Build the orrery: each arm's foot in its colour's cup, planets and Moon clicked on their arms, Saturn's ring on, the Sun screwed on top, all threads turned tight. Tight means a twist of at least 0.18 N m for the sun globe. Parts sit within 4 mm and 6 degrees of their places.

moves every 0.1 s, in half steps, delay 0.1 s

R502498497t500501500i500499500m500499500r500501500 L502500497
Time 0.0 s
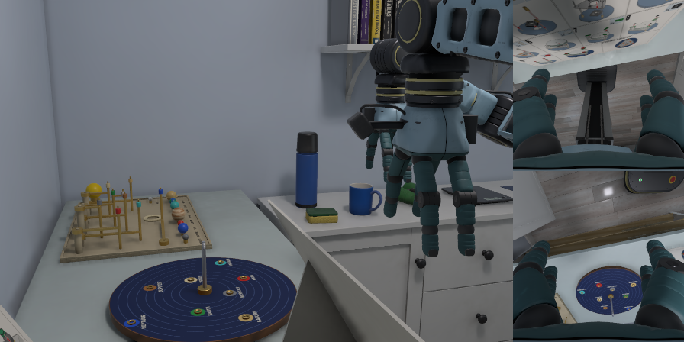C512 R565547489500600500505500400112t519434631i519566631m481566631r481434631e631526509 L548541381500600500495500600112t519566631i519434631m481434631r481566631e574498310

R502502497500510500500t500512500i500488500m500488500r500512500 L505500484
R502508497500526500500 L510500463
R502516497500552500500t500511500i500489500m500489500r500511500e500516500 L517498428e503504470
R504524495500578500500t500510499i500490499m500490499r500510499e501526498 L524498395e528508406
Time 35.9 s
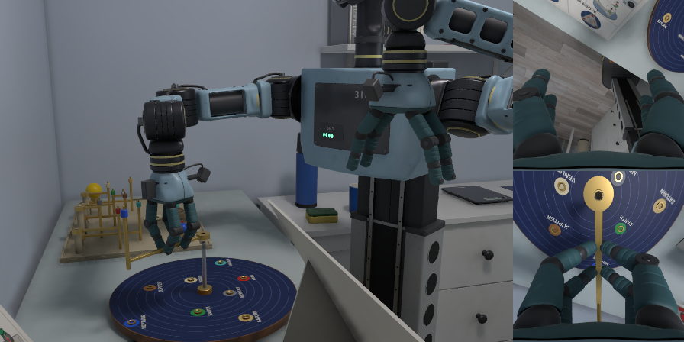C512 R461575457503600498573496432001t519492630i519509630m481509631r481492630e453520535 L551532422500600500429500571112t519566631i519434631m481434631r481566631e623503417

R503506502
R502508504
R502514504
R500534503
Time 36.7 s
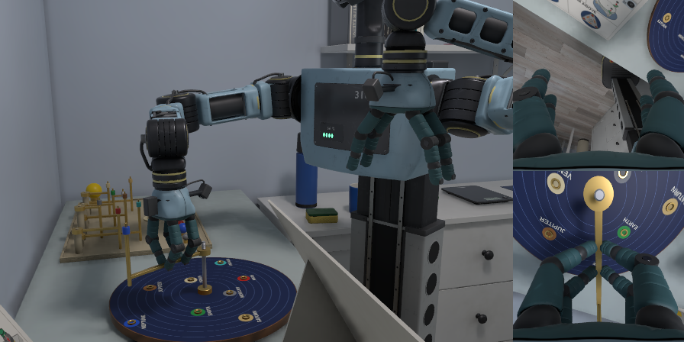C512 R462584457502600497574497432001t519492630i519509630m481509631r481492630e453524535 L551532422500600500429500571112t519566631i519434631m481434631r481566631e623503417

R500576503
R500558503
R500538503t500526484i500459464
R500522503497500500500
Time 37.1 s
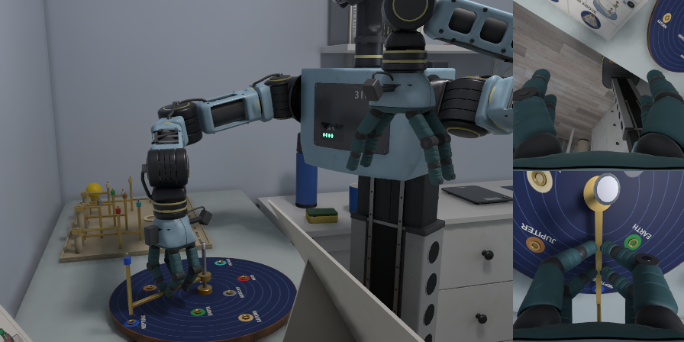C512 R461596457502600497573497432001t519492630i519509630m481509631r481492630e455530534 L551532422500600500429500571112t519566631i519434631m481434631r481566631e623503417

R500514503
hold
hold
hold
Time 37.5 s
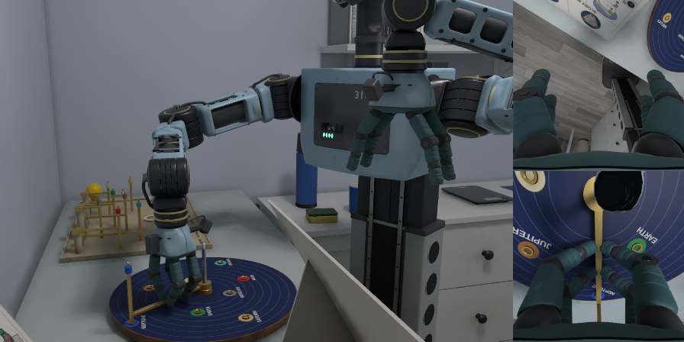C512 R462599457502600497573496432001t519492630i519509630m481509631r481492630e455532534 L551532422500600500429500571112t519566631i519434631m481434631r481566631e623503417

R500500503500500500500t500520489i500466475m500466476r500533478
Rt500507497i500487494m500487494r500513494
Rt500499500i500501500m500501500r500499500
Rt500497500i500503500m500503500r500497500
Rt500495500i500505500m500505500r500495500
Rt500482500i500517500m500518499r500482500
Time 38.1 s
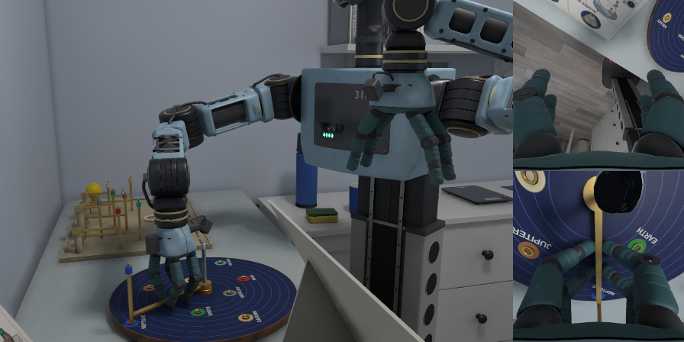C512 R462599457502600497573496432006t519489630i519512631m481512631r481489631e455532534 L551532422500600500429500571112t519566631i519434631m481434631r481566631e623503417

Rt500475500i500526499m500525499r500475499
Rt500480500i500520500m500520500r500480500
Rt500490500
Rm500504500
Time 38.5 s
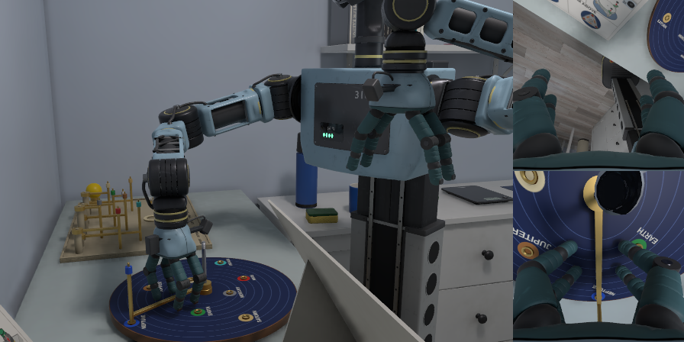C512 R462600457502600497573496432051t519466631i519533631m481533631r481467631e455532534 L551532422500600500429500571112t519566631i519434631m481434631r481566631e623503417

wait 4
R500496503
R500478503
R500452503
R500416503e490460503
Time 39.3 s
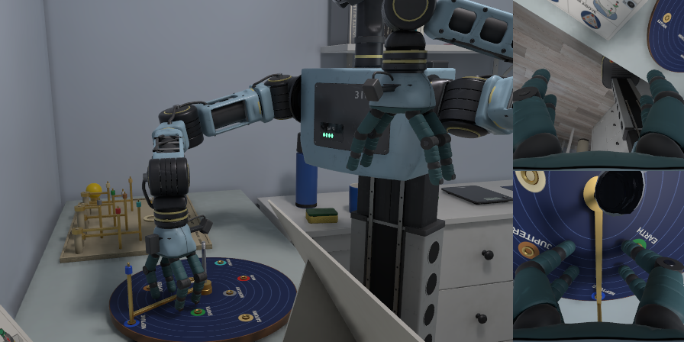C512 R462599457502600497573496432054t519465631i519535631m481535631r481465631e455531534 L551532422500600500429500571112t519566631i519434631m481434631r481566631e623503417

R498390509500502500500e487448508
R486386529500506500500
R471400556500510500500
R450432593503514500500
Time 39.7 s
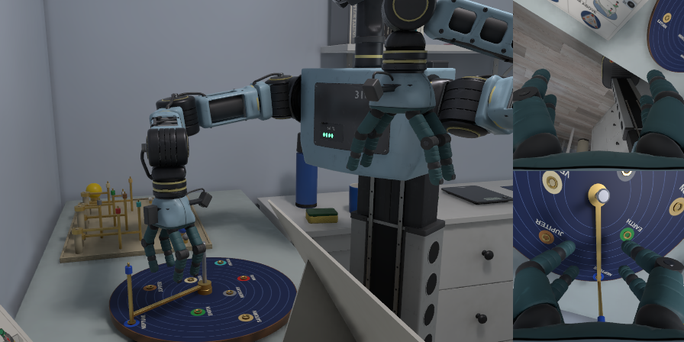C512 R461584458502600496573496431054t519465631i519535631m481535631r481465631e453524536 L551532422500600500429500571112t519566631i519434631m481434631r481566631e623503417

R434460621503520500500
R422482641503524500500
R417490650503526500500e483490640
R418494653503526500500e495488646
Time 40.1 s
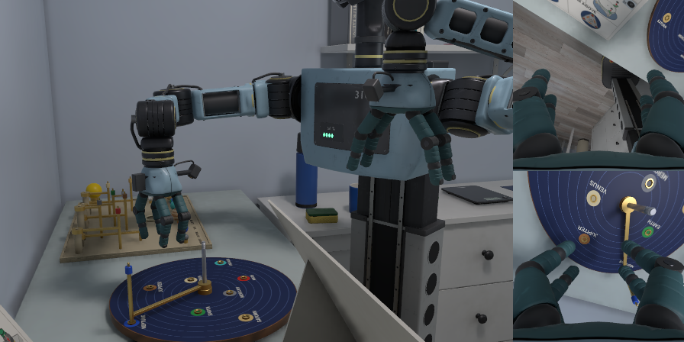C512 R452575474501600496566497425054t519465631i519535631m481535631r481465631e448521553 L551532422500600500429500571112t519566631i519434631m481434631r481566631e623503417

R419496654503526500500e507488640
R419496654503526500500e518488633
R418496653504526501500
R418496653504526501500
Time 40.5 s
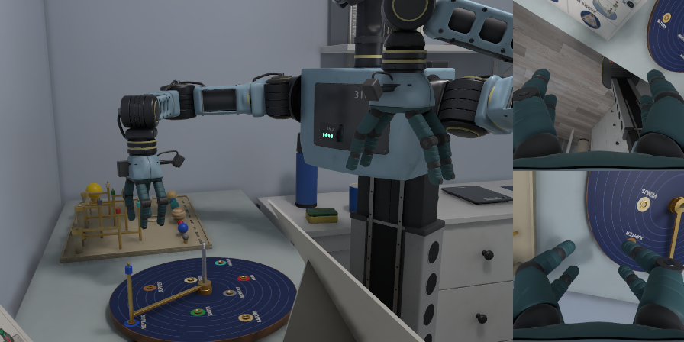C512 R437574502501600497553497415054t519465631i519535631m481535631r481465631e449519582 L551532422500600500429500570112t519566631i519434631m481434631r481566631e623504417

R418496653504526501500
R416496655503526500500
R418496653503526500500
R424496645503524500500
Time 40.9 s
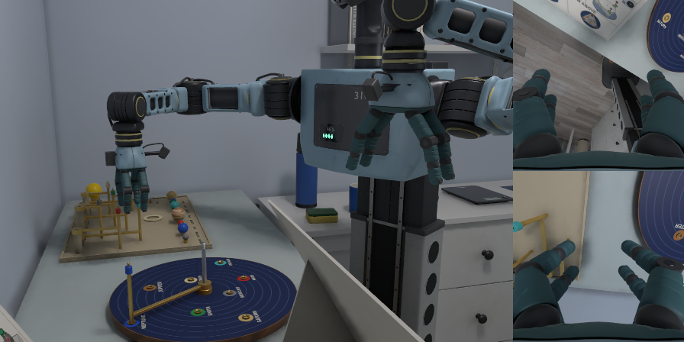C512 R425574523500600498542498409054t519465631i519535631m481535631r481465631e455518595 L551532422500600500429500570112t519566631i519434631m481434631r481566631e622504417

R432496631503522502500
R445496606503518502500
R458498579503514502500
R477498548
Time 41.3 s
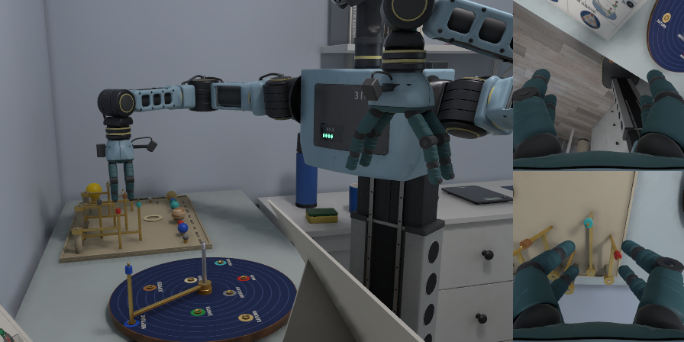C512 R414573545500600498530498405054t519465631i519535631m481535631r481465631e461517606 L551532422500600500429500570112t519566631i519434631m481434631r481566631e622504417

R489498524
R498498509
hold
hold
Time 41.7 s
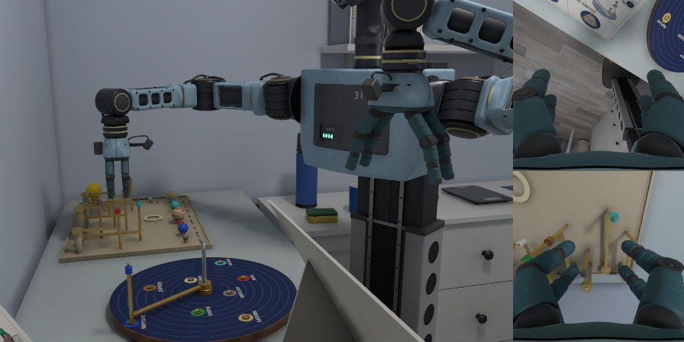C512 R410573551500600499527499404054t519465631i519535631m481535631r481465631e463516607 L551532422500600500429500570112t519566631i519434631m481434631r481566631e622504417

hold
hold
R503498500
R504498498
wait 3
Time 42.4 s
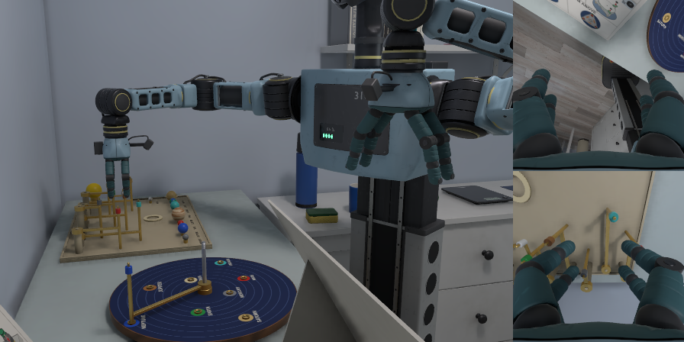C512 R411573550500600500526500404054t519465631i519535631m481535631r481465631e463516607 L551532422500600500429500571112t519566631i519434631m481434631r481566631e622504417

R503542500
R503586500501502498500
R504622501
R503628502
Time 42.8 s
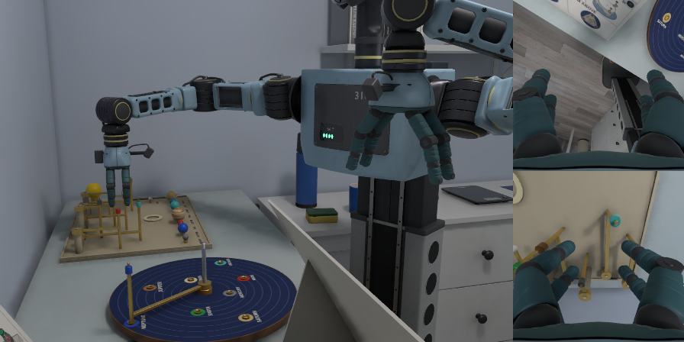C512 R411581550500600500526500403054t519465631i519535631m481535631r481465631e462517607 L551532422500600500429500571112t519566631i519434631m481434631r481566631e622504417

R503606502
R503574502
R504542501
R504522501
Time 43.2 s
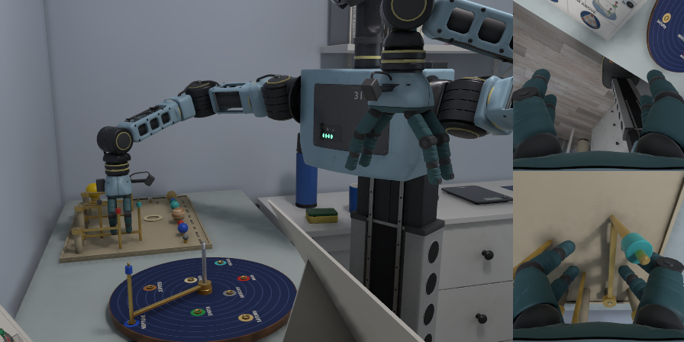C512 R411597550501600500526500403054t519465631i519535631m481535631r481465631e460519604 L550532422500600500429500571112t519566631i519434631m481434631r481566631e622504417

R502510501
hold
hold
hold
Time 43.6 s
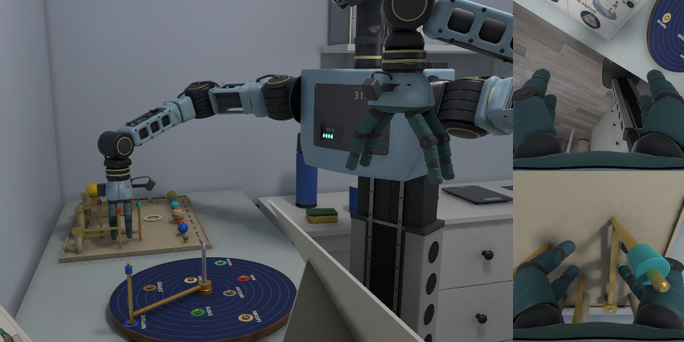C512 R411600550500600500526500403054t519465631i519535631m481535631r481465631e460520604 L551532422500600500429500570112t519566631i519434631m481434631r481566631e622504417

hold
R503498500500498500500t500512500i500488500m500488500r500512500
hold
R504498498500496500500t500512500i500488500m500488500r500512500
R502498497500494500500t500511500i500488500m500501500r500512500
R502498497500492500500t500502499i500495498m500495498r500505498
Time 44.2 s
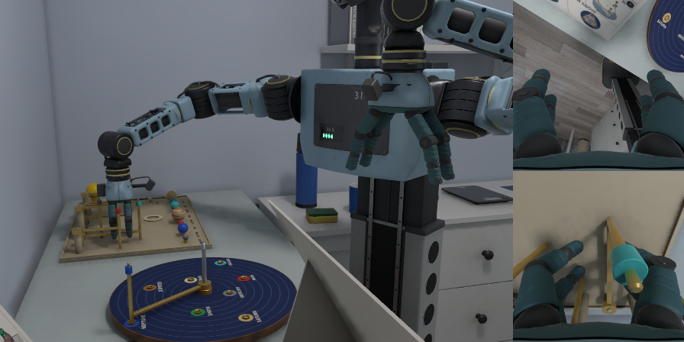C512 R411600550501600500527500404033t519476631i519525631m481526631r481475631e460520604 L551532422500600500429500570112t519566631i519434631m481434631r481566631e622504417

R502498497t500513495i500479492m500477492r500521492
R502500497499494502500t500523489i500465481m500459480r500535480
R502500497499494502500t500529485i500460473m500456472r500540473
R502498497500492500500t500520489i500474483m500469480r500527482
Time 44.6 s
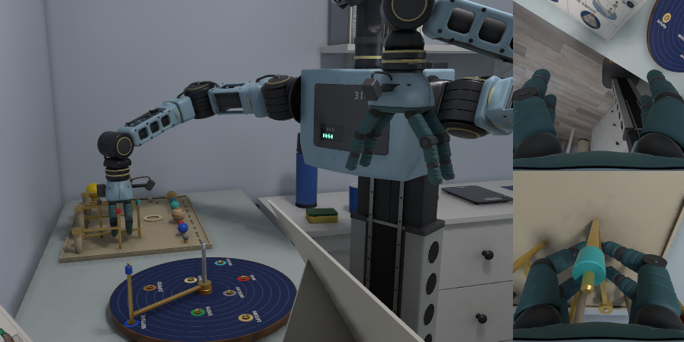C512 R411600549501600500530500405003t519488627i519507626m481511627r481492626e460520603 L551532422500600500429500571112t519566631i519434631m481434631r481566631e622504417

R502498497500492500500t500517491i500478487m500472483r500524485
Rt500510496i500484491m500481489r500518490
R502506497500494500500t500506498i500489495m500486493r500514493
R502506497500494500500t500491505i500510506m500508505r500492505
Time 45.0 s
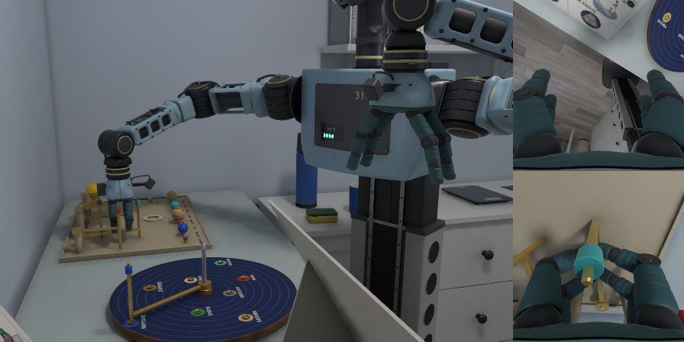C512 R411599549500600500534500406000t519493626i519503624m481505625r481495625e460520603 L551532422500600500429500571112t519566631i519434631m481434631r481566631e622503417

R502508497500492500500t500497503i500501503m500499502r500500502
R502508497t500502500i500494499m500491497r500508498
Rt500502500i500494498m500493497r500505499
Rt500500501i500497500m500496499r500503500
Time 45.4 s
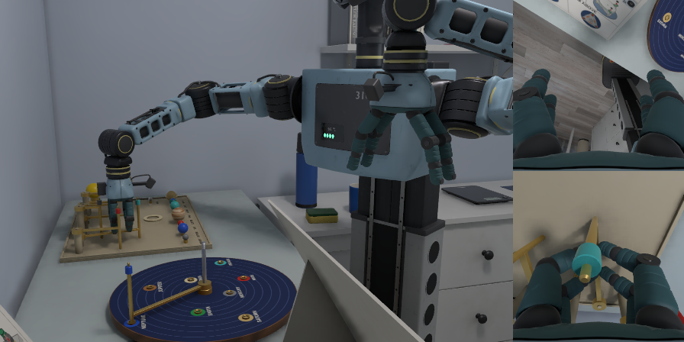C512 R411598549499600500537500407000t519491627i519506627m481507628r481493627e460520603 L551532422500600500429500571112t519566631i519434631m481434631r481566631e622504416

Rt500498502i500501501m500500501r500501501
Rt500497502i500503502m500501501r500499502
Rm500502501r500498502
R500506500t500497502i500503501m500502501r500498502
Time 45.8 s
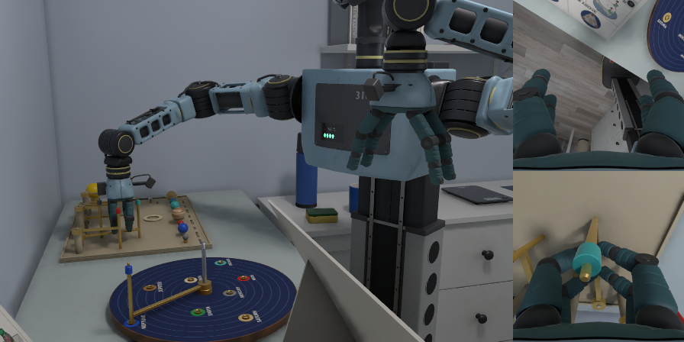C512 R411598548499600500538500407000t519491628i519506629m481507629r481493628e460520603 L551532422500600500429500571112t519566631i519434631m481434631r481566631e622504416

R500498500t500496502i500505501m500504501r500496502
R500492500t500495503i500507502m500506502r500493503
R500486500t500495502i500506502m500506502r500493503
R500484503t500496501r500493502
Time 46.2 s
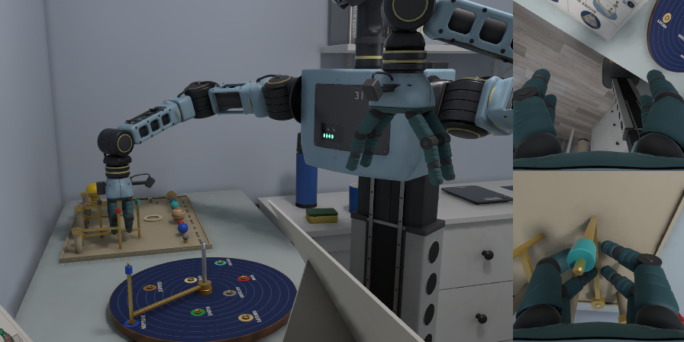C512 R411597548500600500538500407008t519487630i519512630m481512630r481489629e460520603 L551532422500600500429500570112t519566631i519434631m481434631r481566631e622504416

R498484503500496500500r500496501
R496488502m500501500
R496492502500496500500i500501500r500500501
hold
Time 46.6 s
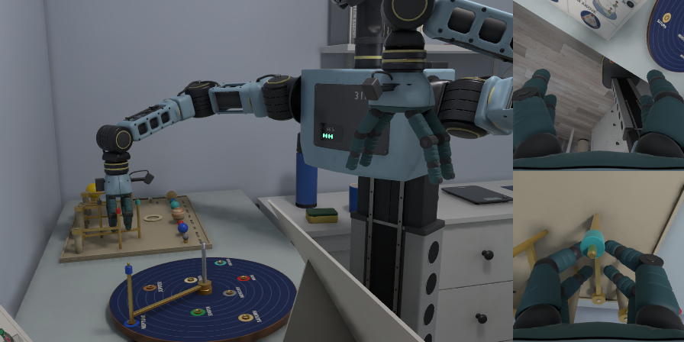C512 R410595548500600500539500408013t519485631i519514631m481515631r481485631e460520603 L551532422500600500429500571112t519566631i519434631m481434631r481566631e622504417

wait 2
Rr500500499
hold
R503506502
R503512502
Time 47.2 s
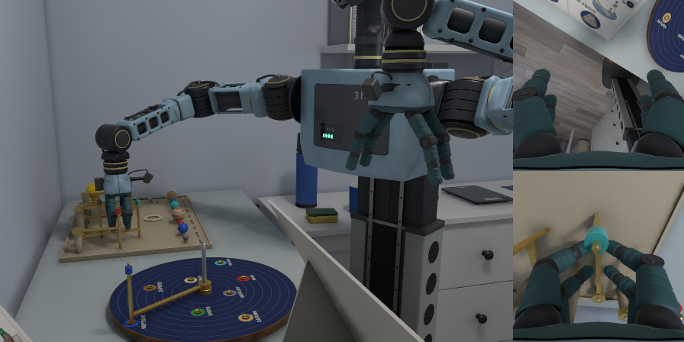C512 R410595549500600500540500408014t519484631i519515631m481515631r481485631e460520603 L551532422500600500429500571112t519566631i519434631m481434631r481566631e622504417

R503518502
R502520501
R502518501
R503514500
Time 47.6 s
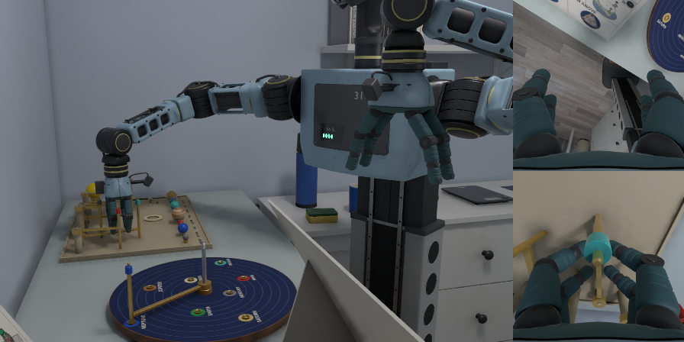C512 R410598549500600500540500408014t519484631i519515631m481515631r481485631e460520603 L551532422500600500429500571112t519566631i519434631m481434631r481566631e622504417

R503508500
hold
hold
hold
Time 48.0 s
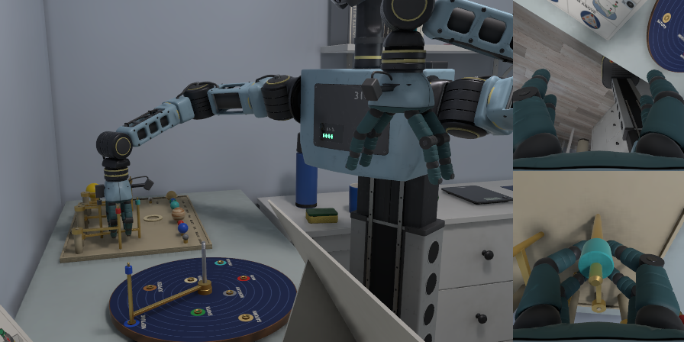C512 R410600549500600500540500408014t519484631i519515631m481515631r481485631e459520603 L551532422500600500429500571112t519566631i519434631m481434631r481566631e622504417

Rt500504500i500495500m500495500r500504500
hold
Rt500504500i500495500m500495500r500504500
Rt500504500i500495500m500494500r500504500
Rt500504500i500497500m500499500r500504500
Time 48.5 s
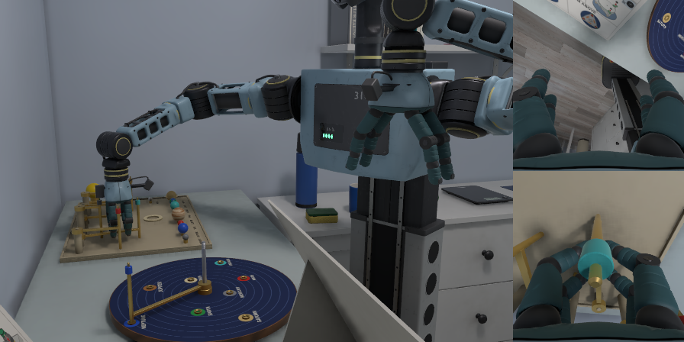C512 R410600549500600500540500408006t519488631i519511631m481511631r481488631e459520603 L551532422500600500429500570112t519566631i519434631m481434631r481566631e622504417

Rt500505498i500491496m500491496r500508497
Rt500516491i500474484m500474484r500525486
Rt500526483i500461469m500461469r500537471
Rt500528481i500459465m500459465r500540467
Ri500460466m500460466r500539468
Rt500526483
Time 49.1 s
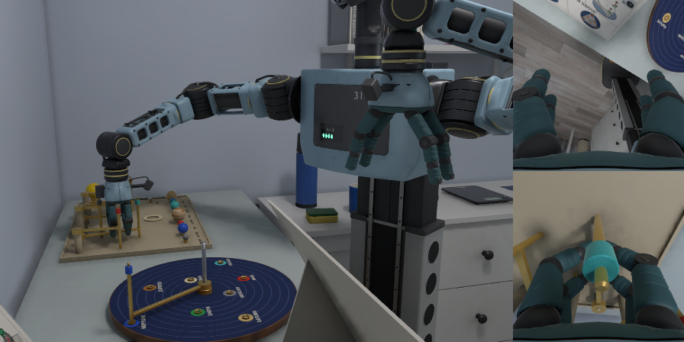C512 R410600549500600500540500408001t519491630i519508631m481508630r481491630e459521603 L551532422500600500429500571112t519566631i519434631m481434631r481566631e622504417

hold
hold
R502484501
R502466501
R502426501
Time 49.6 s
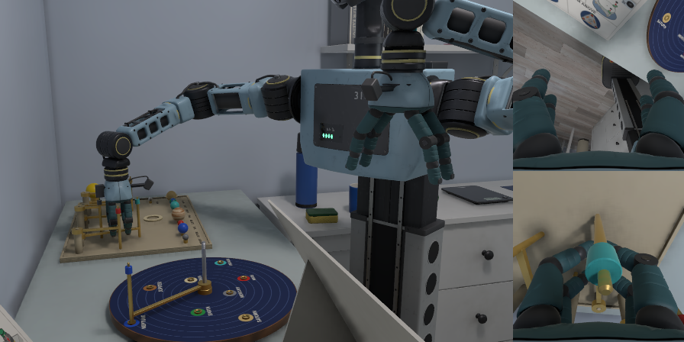C512 R410599549500600500540500408001t519491629i519508630m481508630r481491630e459520603 L551532422500600500429500571112t519566631i519434631m481434631r481566631e622504417

R503392500
R510368493499496502500
R524366481500490500500
R549396454500478500500
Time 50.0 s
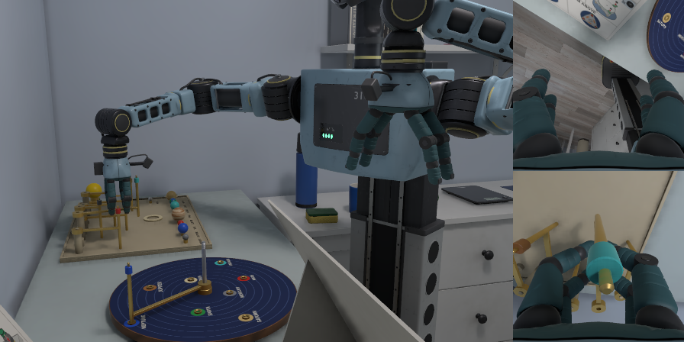C512 R411582548500600500541500409001t519491629i519508631m481508630r481491630e461518605 L551532422500600500429500571112t519566631i519434631m481434631r481566631e622504417

R576432429500466500500
R601466406500454500500
R620488393500446500500e473500462
R630500387501440498500e467500450 Le502494501
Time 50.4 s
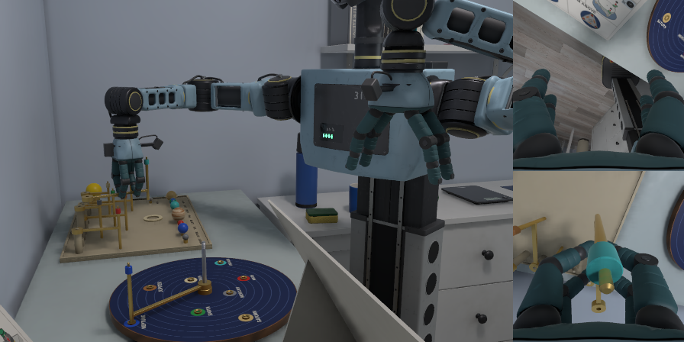C512 R425571534499600500560501420001t519491629i519508631m481508630r481491630e459517603 L551532422500600500429500571112t519566631i519434631m481434631r481566631e622503417

R637504388501440498500e461500438
R637504390498440499500
R640504393498440499500
R642504394498438499500
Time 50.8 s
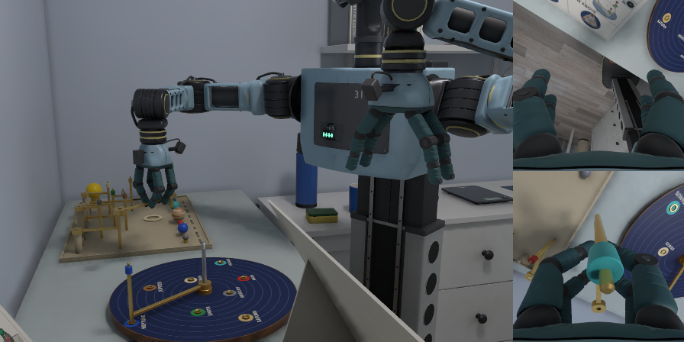C512 R443572518499600500581501441001t519491629i519508631m481508630r481491630e455517596 L551532422500600500429500571112t519566631i519434631m481434631r481566631e623503417

R644506398500440497500
R638504406500442497500e469508382
R627504418498448499500
R604504435498458499500
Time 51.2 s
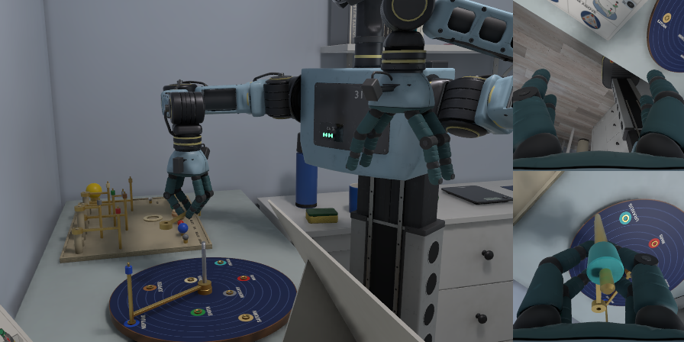C512 R465573502499600500595501470001t519491629i519508631m481508630r481491630e449519579 L551532422500600500429500571112t519566631i519434631m481434631r481566631e623503417

R578504453498470499500
R548504473498482499500
hold
hold
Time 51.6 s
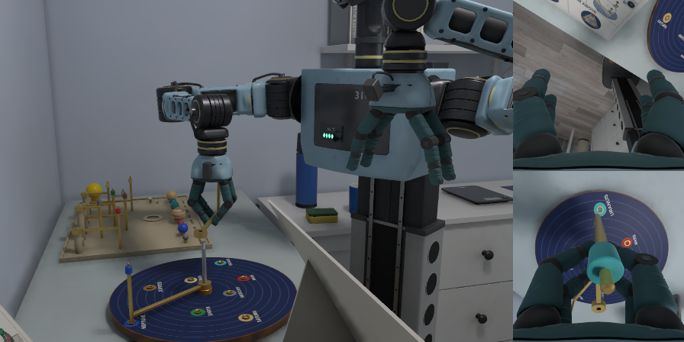C512 R476574494499600500599501486001t519491629i519508631m481508630r481491630e447520565 L551532422500600500429500571112t519566631i519434631m481434631r481566631e623503417

hold
hold
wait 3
R499498504
hold
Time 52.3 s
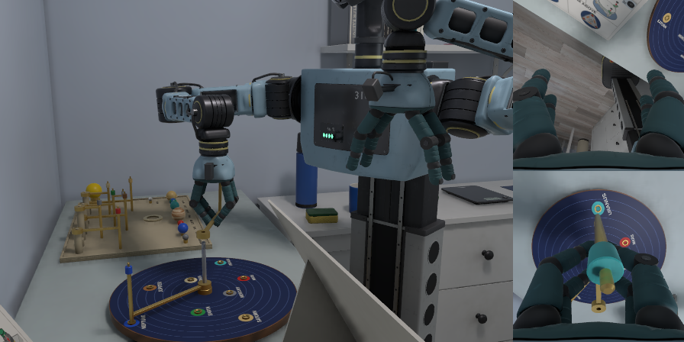C512 R477574494500600500599500487001t519491629i519508631m481508630r481491630e447520564 L551532422500600500429500570112t519566631i519434631m481434631r481566631e623503417

hold
hold
hold
R502502501500500497500t499525484r500539468
R502506501498498496500
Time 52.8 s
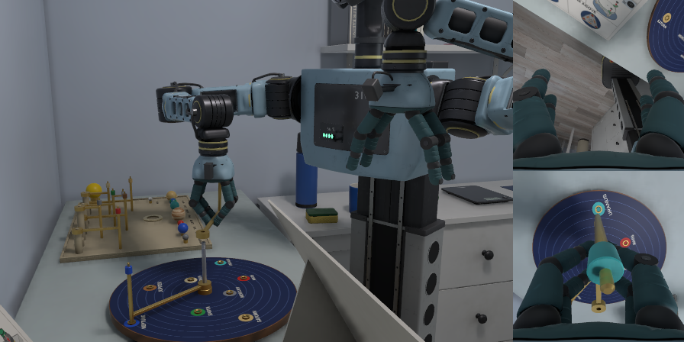C512 R477574494500600500599500487001t519491629i519508631m481508630r481491630e447520564 L551532422500600500429500570112t519566631i519434631m481434631r481566631e623503417

R500508503496498495500
R500508503496498495500
R500508503498500496500
hold
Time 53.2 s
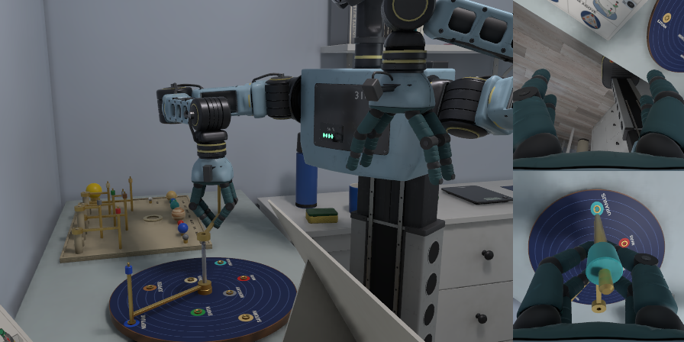C512 R477575494503600498599497488001t518491629i519508630m481508630r481491630e447521566 L551532422500600500429500571112t519566631i519434631m481434631r481566631e623503417

R502506501
R502506501
R502508501
R500506503
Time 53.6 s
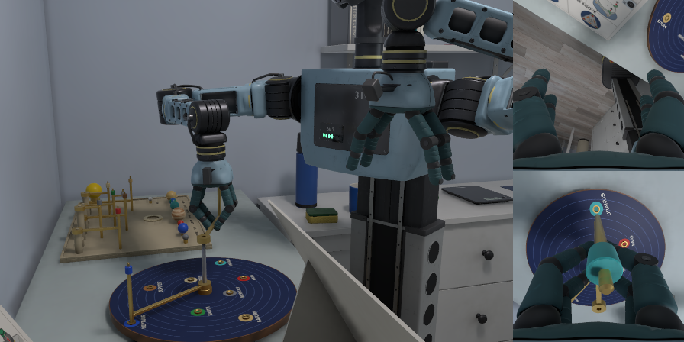C512 R477577494503600498599497488001t518491629i519508630m481508630r481491630e447521566 L551532422500600500429500570112t519566631i519434631m481434631r481566631e623503417

R500504503
hold
hold
hold
R502522501
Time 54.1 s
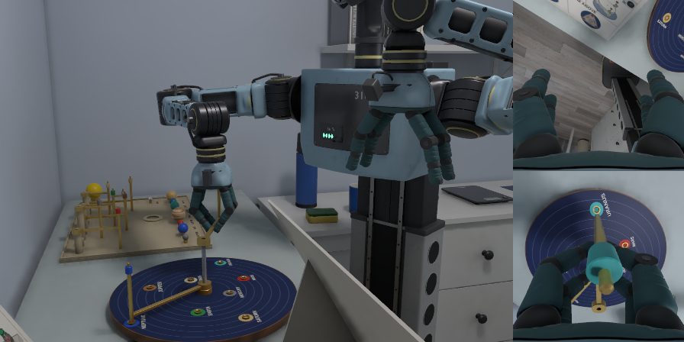C512 R477578494503600499599497488001t518491629i519508630m481508630r481491630e447522566 L551532422500600500429500571112t519566631i519434631m481434631r481566631e623503417

R502546501
R502564501
R502568501
R502570501
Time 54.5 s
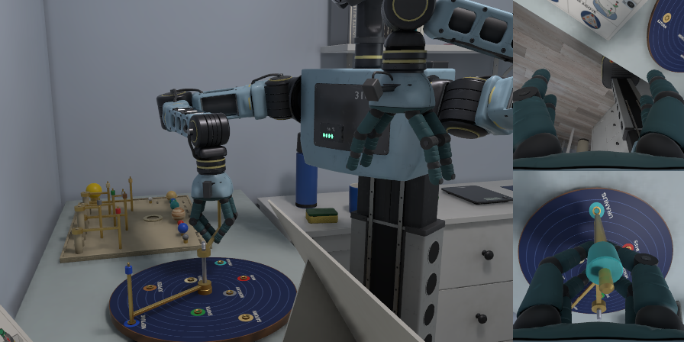C512 R477585494503600499599496488001t518491629i519508630m481508630r481491630e447524566 L551532422500600500429500570112t519566631i519434631m481434631r481566631e623503417

R502566501
R500552503
R502534501
R502520501
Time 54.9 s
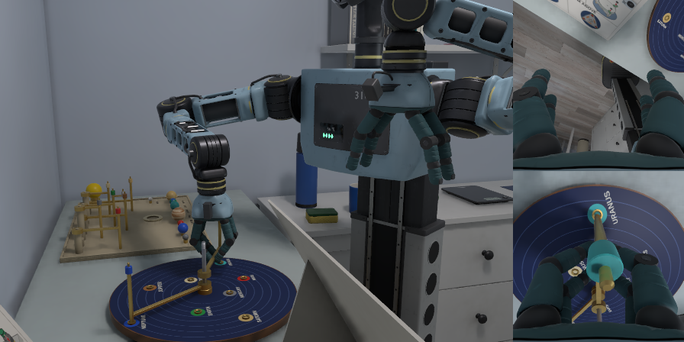C512 R477595494503600499599496488001t518491629i519508630m481508630r481491630e448529565 L551532422500600500429500571112t519566631i519434631m481434631r481566631e623503417

R502514501
hold
hold
hold
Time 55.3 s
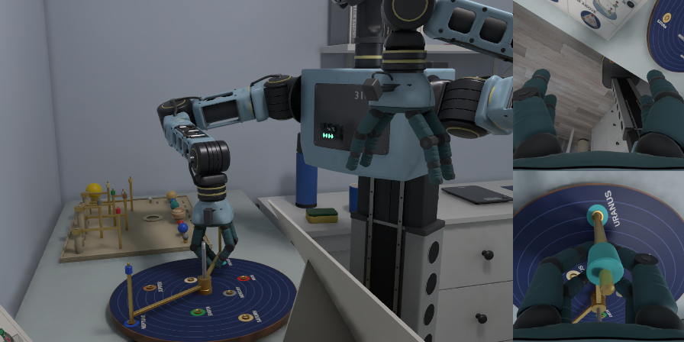C512 R477597494503600498599497488001t518491629i519508630m481508630r481491630e448530565 L551532422500600500429500571112t519566631i519434631m481434631r481566631e623503417

Rt500519489i500467476m500467477r500532478
Rt500507497i500487494m500487494r500512494
Rt500499500i500501500m500501500r500499500
Rt500497500i500503500m500503500r500497500
Rt500497500i500504500m500503500r500497500
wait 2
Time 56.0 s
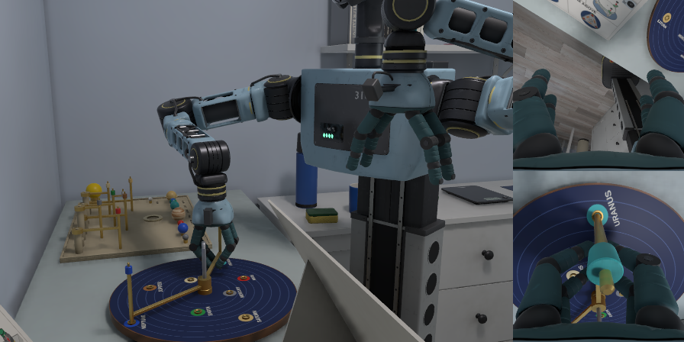C512 R477597494503600498599497488008t518488630i519512631m481512631r481488630e448530565 L551532422500600500429500570112t519566631i519434631m481434631r481566631e623503417

Ri500503500m500503500r500499500
R502496504t500498501m500503500r500498500
R500478503m500503500
R502454501t500498501r500498501e496474499
R502420501i500501500
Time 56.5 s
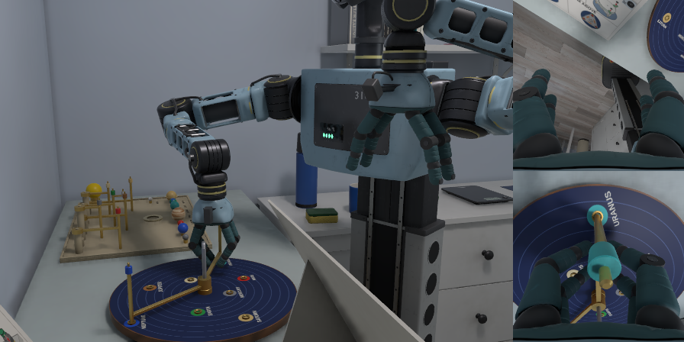C512 R477596494503600498599497488013t518485631i519515631m481515631r481486630e448530565 L551532422500600500429500571112t519566631i519434631m481434631r481566631e623503417

R500390503m500501500
R495370506502502501500t500499500
R485366514502504501500
R460390533502512501500
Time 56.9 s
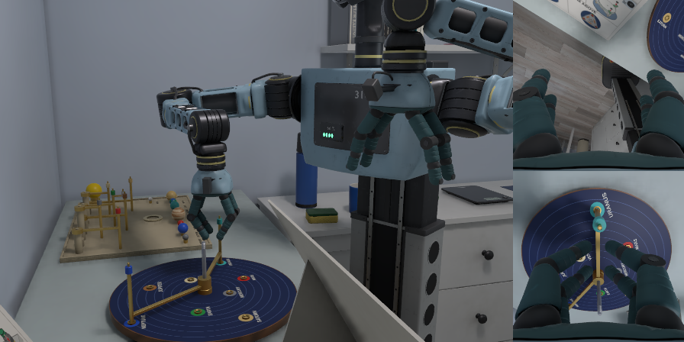C512 R476579494503600498599497487015t518485631i519516631m481516631r481484631e447523566 L551532422500600500429500571112t519566631i519434631m481434631r481566631e623503417

R434424555501518498500
R407460580501526498500
R390486597500532500500
R381500608502536501500
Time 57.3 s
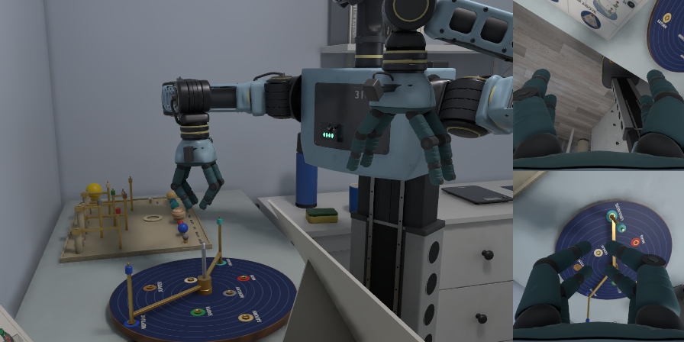C512 R466567503503600498597497477015t518484631i519516631m481516631r481484631e448518576 L551532422500600500429500571112t519566631i519434631m481434631r481566631e623503417

R382506614503538502500
R384508618503538502500
R386508622503540502500
R390508627503540502500
